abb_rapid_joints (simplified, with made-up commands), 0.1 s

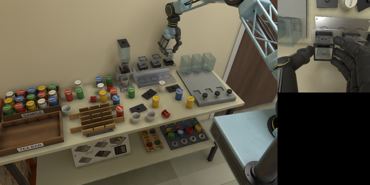R joints -1 62 19 62 -20 59 -76, 916 149 222, 1 0 -100, -11 99 -1, 43, tips 0 -34 176, 30 30 178, 0 32 178, -30 30 178. Torso joints 609. Base. Camera -280 600 962, 73 -15 -66, -19 -98 1
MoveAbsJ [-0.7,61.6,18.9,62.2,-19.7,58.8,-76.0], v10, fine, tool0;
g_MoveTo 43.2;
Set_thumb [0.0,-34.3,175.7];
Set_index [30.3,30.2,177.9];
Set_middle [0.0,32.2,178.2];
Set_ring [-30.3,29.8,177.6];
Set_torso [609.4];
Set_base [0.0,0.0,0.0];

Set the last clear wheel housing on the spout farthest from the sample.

MoveAbsJ [-0.7,61.6,18.8,62.3,-19.8,58.5,-76.0], v10, fine, tool0;
g_MoveTo 28.6;
Set_thumb [0.0,-24.7,173.7];
Set_index [30.3,25.9,177.0];
Set_middle [0.0,24.6,176.3];
Set_ring [-30.3,26.1,176.8];
Set_base [0.1,0.0,0.0];
